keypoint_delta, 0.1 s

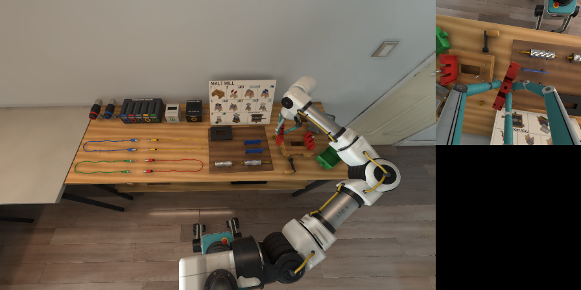R 334 752 482, 3 100 -2, -94 3 35, 16, tips 0 -21 200, 9 6 198, -10 6 198. Base. Camera 978, 0 88 47, 100 0 0

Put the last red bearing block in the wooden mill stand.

R564494511492501509519501493t500515496i499490498m505489497 B500500500
